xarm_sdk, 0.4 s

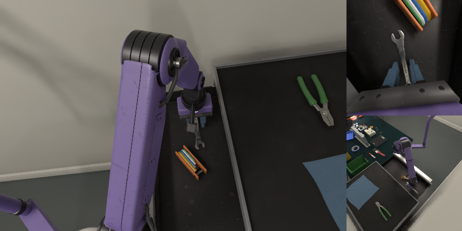R 462 74 877, 0 0 -100, -71 70 0, 30. Camera 180 -183 1553, 32 42 -85, 65 -75 -12
arm.set_servo_cartesian([462.2, 74.5, 876.9, -179.8, 0.1, -134.8])
arm.set_gripper_position(271)

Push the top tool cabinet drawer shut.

arm.set_servo_cartesian([451.3, 79.5, 952.8, -178.5, -0.1, -134.8])
